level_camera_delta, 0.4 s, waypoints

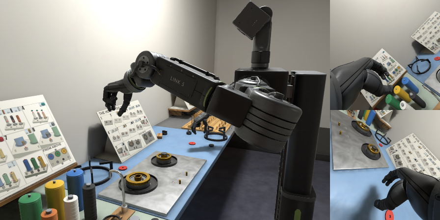R 203 435 1395, -1 100 0, -98 -1 -19, 45, tips 13 10 104, 20 68 105, 6 68 105, -8 33 55, -18 33 50. L -145 155 716, -29 94 20, 76 35 -55, 22, tips 13 -22 104, 20 -56 105, 5 -56 105, -8 -34 55, -18 -33 50. Base. Camera 555, 0 21 98, 100 0 0

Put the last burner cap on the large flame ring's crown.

R576529565500521499499t500500500i500500500m500500500l500500500 L500500500500500500499t500500500m500500499r500500500l500500500 B500500500
